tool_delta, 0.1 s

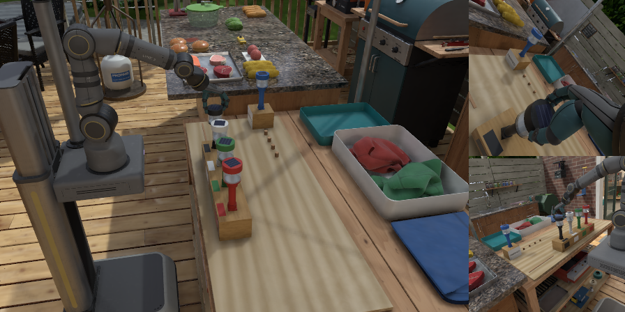R -68 618 1247, 2 100 1, 90 -2 43, 51, tips 13 8 104, 20 71 105, 5 71 105. Base. Camera 872, 0 55 84, 100 0 0

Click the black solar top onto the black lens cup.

R501499501502500500485t503540489i498478497m500482496 B500500500
